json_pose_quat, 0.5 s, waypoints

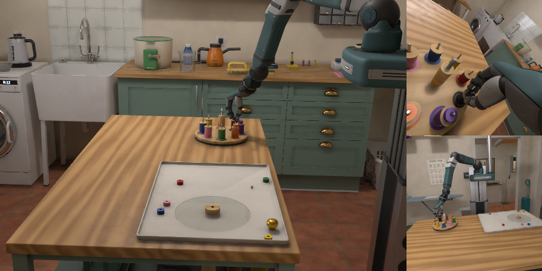R 507 -404 942, 0 0 -100, 73 -69 0, 16, tips 15 30 125, 24 60 125, 6 62 125. Base. Camera 399 1516 1469, 12 -94 -31, -99 -13 2
{"arm": {"position": [0.507, -0.404, 0.942], "rotation": [0.001, 0.919, 0.395, 0.000], "gripper": 0.016, "thumb": [0.015, 0.030, 0.125], "index": [0.024, 0.060, 0.125], "middle": [0.006, 0.062, 0.125]}, "base": [0.000, 0.000, 0.000]}

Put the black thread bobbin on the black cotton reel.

{"arm": {"position": [0.507, -0.405, 0.942], "rotation": [0.001, 0.919, 0.394, -0.001], "gripper": 0.027, "thumb": [0.015, 0.025, 0.124], "index": [0.024, 0.068, 0.125], "middle": [0.006, 0.068, 0.125]}, "base": [0.000, 0.000, 0.001]}
